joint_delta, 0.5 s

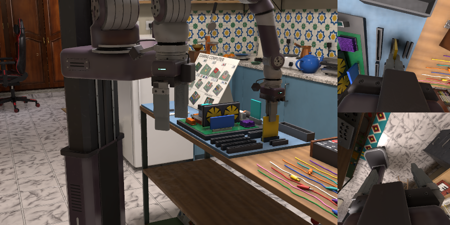R joints 39 -1 54 100 0 27 -39, 292 -378 296, 0 0 -100, 0 -100 0, 94. L joints 39 57 31 77 0 15 6, 371 440 104, 0 0 -100, 71 -70 0, 6. Torso joints 918. Base. Camera 608 -1157 512, -37 90 -24, 92 38 -1

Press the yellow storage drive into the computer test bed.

R500500500500500500499500 L500471501521500507500494 B500500500
